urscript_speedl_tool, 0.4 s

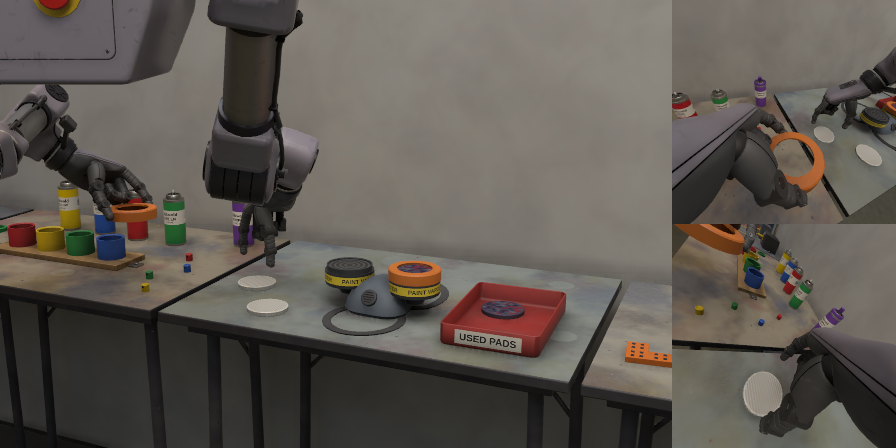R -142 439 1536, -5 100 -3, -48 1 88, 56, tips 15 -2 124, 25 94 126, 5 43 74, -11 40 66, -27 38 60. L -373 355 1526, 51 77 -37, -51 -7 -86, 53, tips 15 -1 124, 25 -93 126, 5 -45 62, -12 -43 56, -28 -40 51. Base. Camera 499, 0 24 97, 100 1 0

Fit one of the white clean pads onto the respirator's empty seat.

speedl(in_tool([-0.004, 0.001, 0.094, 0.00, 0.00, 0.00]), a=5) # right
rq_move(108) # right
set_thumb([0.000, 0.000, 0.000]) # right
set_index([0.000, 0.000, 0.000]) # right
set_middle([0.000, 0.000, 0.000]) # right
set_ring([0.000, 0.000, 0.000]) # right
set_little([0.000, 0.000, 0.000]) # right
speedl(in_tool([0.000, 0.000, 0.000, 0.00, 0.00, 0.00]), a=5) # left
rq_move(154) # left
set_thumb([0.000, 0.000, 0.000]) # left
set_index([0.000, 0.000, 0.000]) # left
set_middle([0.000, 0.000, 0.000]) # left
set_ring([0.000, 0.000, 0.000]) # left
set_little([0.000, 0.000, 0.000]) # left
set_base([0.000, 0.000, 0.000])
